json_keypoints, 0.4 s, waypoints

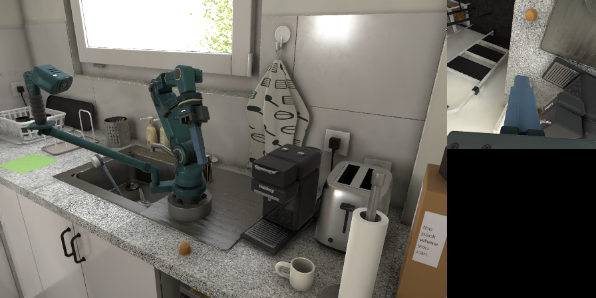R 176 21 256, 47 11 -88, -74 60 -31, 0. Camera 908 -76 569, -91 19 -36, 21 98 0
{"arm": {"points": [119.8, 7.4, 360.8, 183.2, 15.1, 258.6, 168.5, 27.1, 252.4]}}

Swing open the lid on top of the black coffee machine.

{"arm": {"points": [166.0, 3.3, 350.6, 216.6, 58.4, 256.2, 197.4, 63.2, 250.9]}}
